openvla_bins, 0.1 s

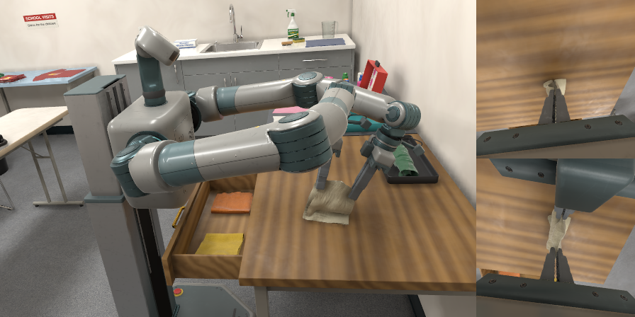R 236 72 1131, -10 89 44, -13 43 -89, 5. L 332 102 1130, -35 82 45, -14 43 -89, 4. Base. Camera 1497, -9 -90 -42

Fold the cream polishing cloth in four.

128 131 129 128 128 127 4 128 130 130 128 128 127 5 128 128 128
